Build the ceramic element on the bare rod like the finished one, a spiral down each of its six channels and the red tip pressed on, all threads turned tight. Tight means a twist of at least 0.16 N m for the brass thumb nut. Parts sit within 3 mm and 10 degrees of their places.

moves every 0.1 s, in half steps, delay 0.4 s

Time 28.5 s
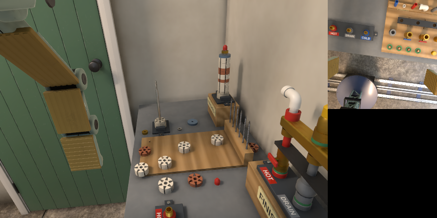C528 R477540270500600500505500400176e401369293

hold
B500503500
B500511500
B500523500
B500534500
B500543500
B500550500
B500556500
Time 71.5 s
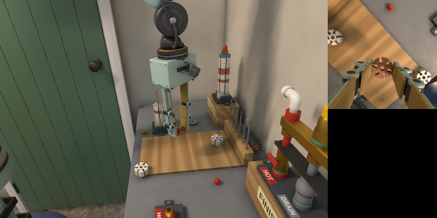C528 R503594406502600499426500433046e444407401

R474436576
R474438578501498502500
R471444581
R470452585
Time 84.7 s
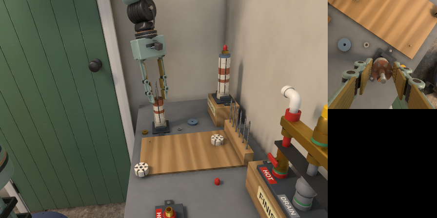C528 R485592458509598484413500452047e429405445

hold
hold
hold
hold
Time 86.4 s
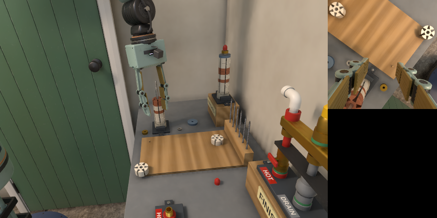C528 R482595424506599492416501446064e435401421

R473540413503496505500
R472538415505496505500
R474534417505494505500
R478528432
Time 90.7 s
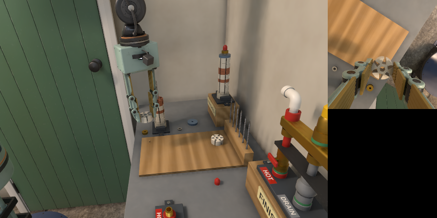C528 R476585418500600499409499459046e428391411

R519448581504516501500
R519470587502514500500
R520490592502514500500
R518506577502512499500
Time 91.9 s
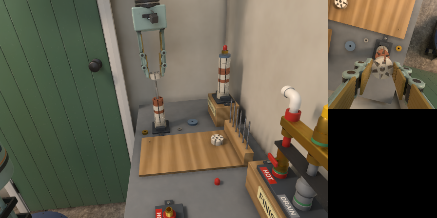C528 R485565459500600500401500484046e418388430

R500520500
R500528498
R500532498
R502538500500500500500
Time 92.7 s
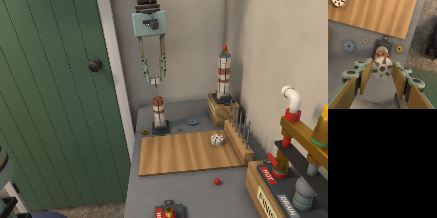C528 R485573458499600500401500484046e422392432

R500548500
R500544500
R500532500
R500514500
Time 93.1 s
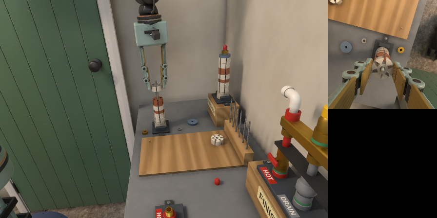C528 R485580458499600500401499484046e427398433

R500504500500500500518
hold
hold
hold
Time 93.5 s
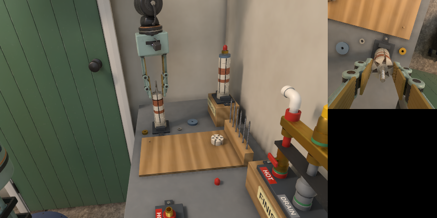C528 R485589458499600500401499484046e431402435

hold
hold
R500478494
R504458484
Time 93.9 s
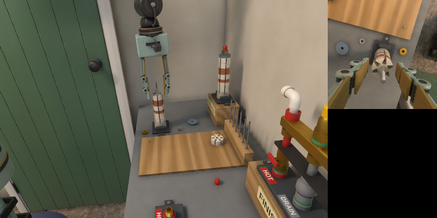C528 R485589459499600500401499484065e431402435

R515460458500496500500
R528486437500490500500
R554518435500476500500
R576536445500462500500
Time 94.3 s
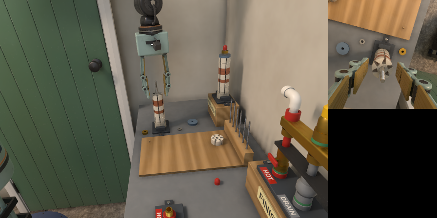C528 R486583456500600500401500483065e429399433

R588550452498454500500
R590550453498452500500
R589550457499454498500
R589552457499454496500
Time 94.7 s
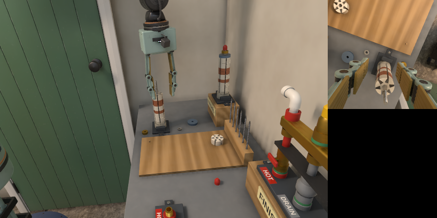C528 R496586444499600501406499466065e435403424

R588552456500454494500
R590550455500454494500
R590552455499454496500
R585550458501454496500
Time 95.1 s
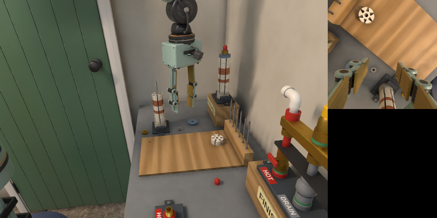C528 R518598433498600500427498432065e449418418

R570542466501462494500
R552530476500474494500
R528514488498486493500
hold
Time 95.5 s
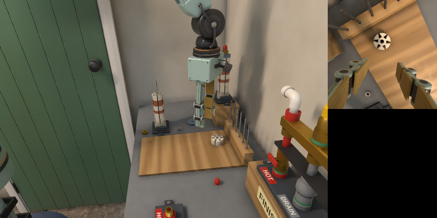C528 R535608424497600500452499413065e460435411

R500500500
hold
R500504500
R500518500
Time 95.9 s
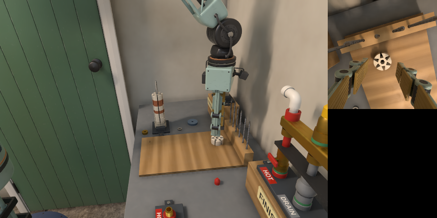C528 R542612421499600500463499407065e464441409

R502536500
R502548500
R500544500
R500534500
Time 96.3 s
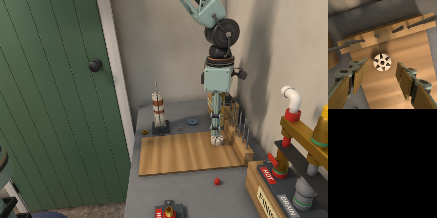C528 R542613421500600500463500407064e464442409

R500524500
R500512500
hold
hold
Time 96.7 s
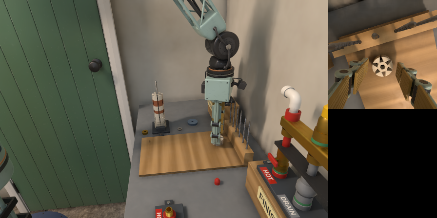C528 R542623421499600499463499407065e467449410

R500500500500500500478
hold
hold
hold
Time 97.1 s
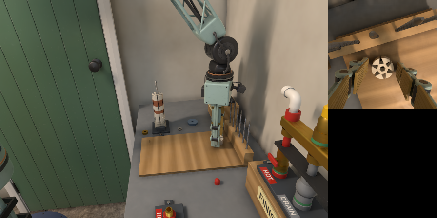C528 R542624421500600499463499407065e467450410

hold
hold
hold
hold
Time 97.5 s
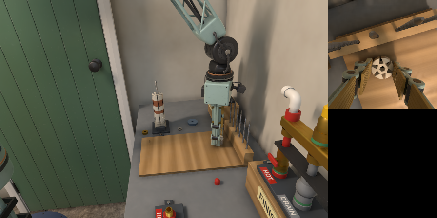C528 R542625421500600499463499407046e467450410

R497472503
R490442508500498500500
R468420521500490500500
R448422532500482502500
R438418540499480504500
R438418542499480504500
R438420542499478506500
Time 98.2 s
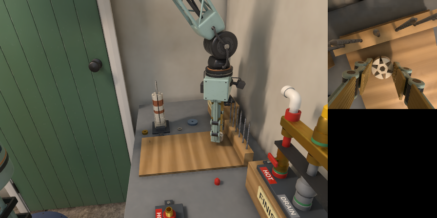C528 R540616422501600500464500407046e463439411

R436420541500478506500
R436418540500480506500
R438418540501480504500
R438420542499480504500
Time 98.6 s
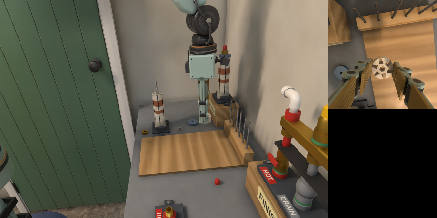C528 R526596432502600499482500402046e451420416

R436422541499478506500
R435424545499478506500
R430432546501478504500
R421454552501476504500
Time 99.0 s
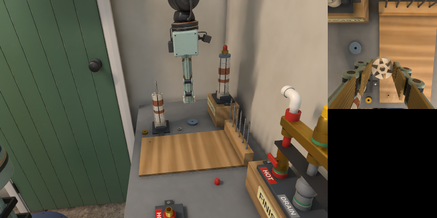C528 R514580439502600500495500400046e437403420

R418478555499476504500
R430502548499482506500
R448512534500488506500
R473512518
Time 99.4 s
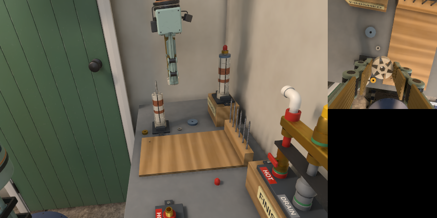C528 R499565449502600499512499401046e422390425

R490506506501498502500
R500500500
hold
hold
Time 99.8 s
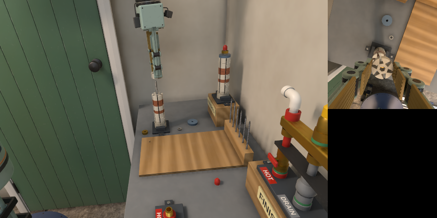C528 R485565458501600498524498403046e417388430

hold
R500512500
R500522500
R502530500
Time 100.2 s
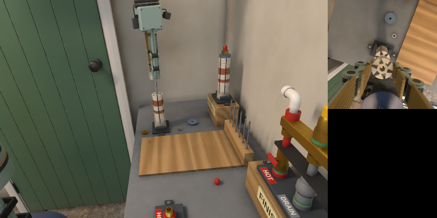C528 R485565459500600499525499403046e418388430

R500532500
R500538500
R500544500
R500538500
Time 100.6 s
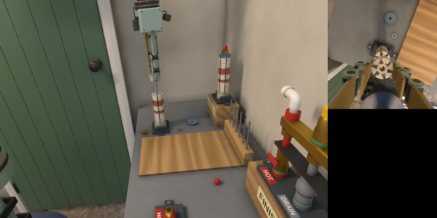C528 R485569459500600499525499403046e420390431

R500530500
R500528500
R500528500
R500516500
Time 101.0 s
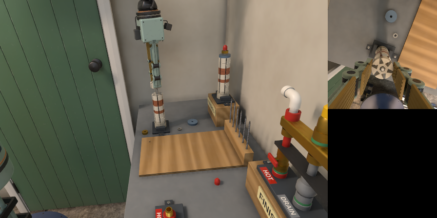C528 R485578459500600499525499403046e425395433

R500504500500500500518
hold
hold
hold
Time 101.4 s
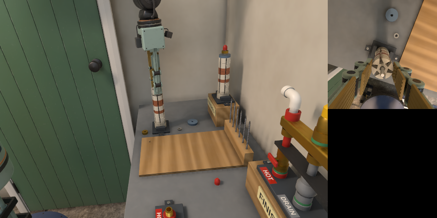C528 R485583459500600499525499403046e427398434

hold
hold
hold
hold
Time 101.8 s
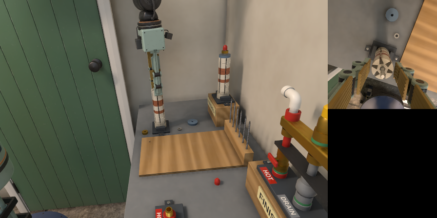C528 R485583459500600499525499403065e428399435

R506478501
R516458502
R547458504
R578476503500498500462
R596496489500496502500
R600502474500494500500
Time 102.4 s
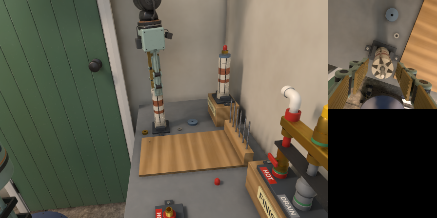C528 R486579459500600499525499403065e426396433

R602510464500494498500
R601512460501494496500
R601512460501492496500
R599512459501492496500
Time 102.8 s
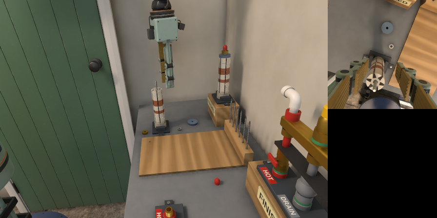C528 R505576457499600499527499404043e433403430

R599512459501494496500
R601510460501494494500
R601512460501494494500
R597514461499494496500
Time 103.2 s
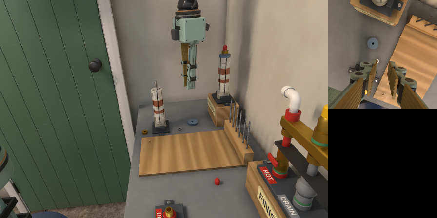C528 R525578449498600499532500405027e445414424

R580512469499494496500
R559508478
R530502487500498494500
R509502496
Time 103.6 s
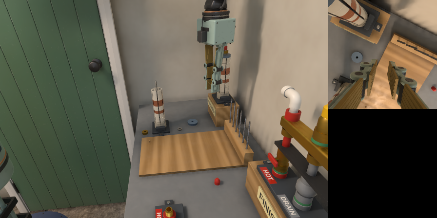C528 R546580440498600500536501407027e456429418

hold
R500500502
R500504500500500498490
R500516500
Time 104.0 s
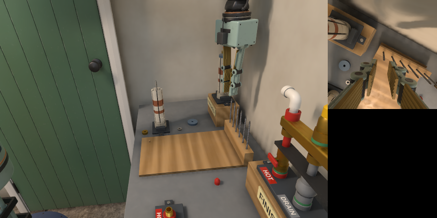C528 R557581436498600500539501408027e459434415

R500530498
R500538498
R500536498
R500528500
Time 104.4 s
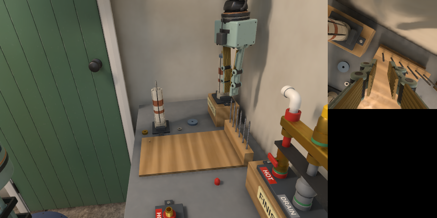C528 R557582436500600500539500408027e459434416

R500522500
hold
hold
hold
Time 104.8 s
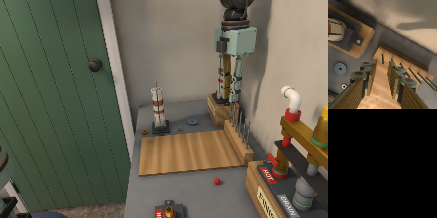C528 R557590435500600500539500408016e461439416

R500500500500500500484
hold
hold
hold
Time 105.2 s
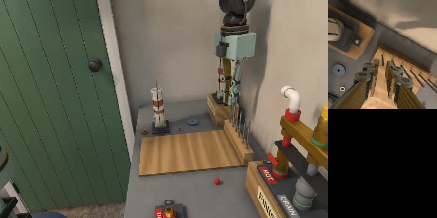C528 R557591435500600500539500408017e461439416

hold
hold
hold
hold
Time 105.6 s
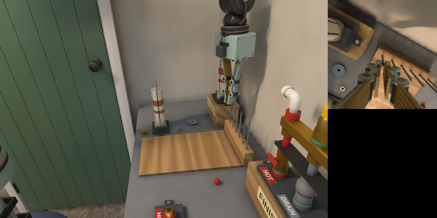C528 R557591435500600500539500408004e461439416

R500472500
R500442500
R496424501
R489430503
R463440507500498502500
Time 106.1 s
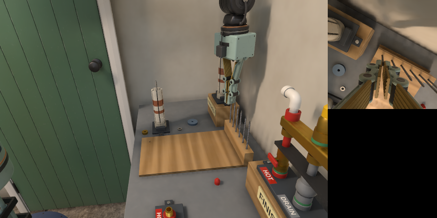C528 R557591435500600500539500408004e461438416

R434450510500496502500
R413454511500494502500
R404450513499494504500
R402450512499494506500
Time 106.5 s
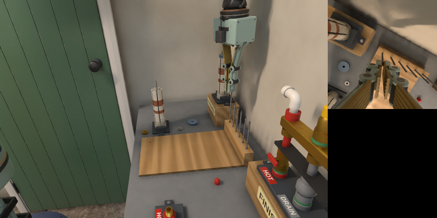C528 R553574436501600500539500408004e455426415

R403452515499494506500
R403452515499494506500
R404450513499494506500
R404450513500494506500
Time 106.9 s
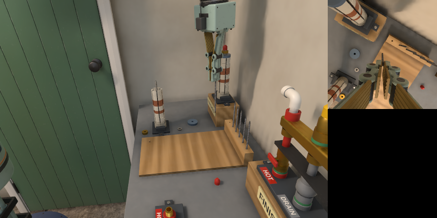C528 R536565438503600500543499410004e440406417

R403450515500494506500
R403450515499494506500
R402454519499494506500
R405462532500494506500
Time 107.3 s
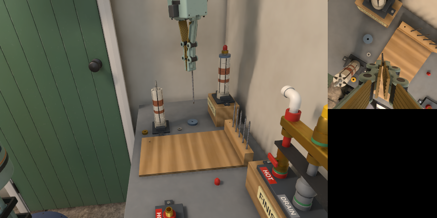C528 R514554442503600500547499412004e424390417

R413472544500494506500
R434488547499494506500
R458500543499494506500
R481504526
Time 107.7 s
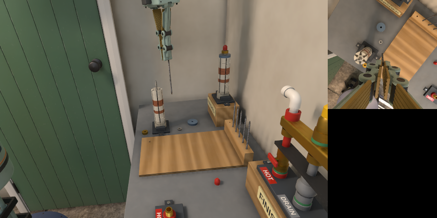C528 R490542447502600500551499414004e408377418

hold
R502500500
hold
hold
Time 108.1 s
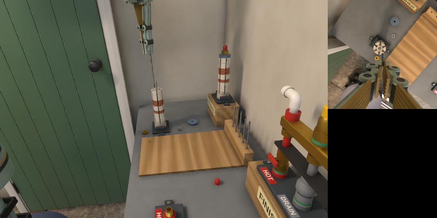C528 R480541455501600499554498416004e402374423

hold
R502510500500500498500
R502520500
R502526500
